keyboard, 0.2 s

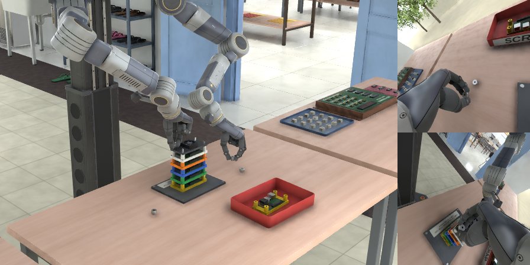R -70 725 1736, 0 100 0, 36 0 93, 9, tips 15 34 124, 23 58 125, 6 57 124, -10 43 56, -22 42 51. L 127 841 1903, 0 100 -1, -100 0 0, 9, tips 15 -35 124, 24 -59 125, 6 -60 126, -10 -40 57, -21 -40 52. Base. Camera 1686, 0 37 93, 100 -1 0

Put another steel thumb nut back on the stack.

R> r1 e15 x9 L> d10 r18 w3 x9 ring -1 -1 -1 little 0 -1 -1
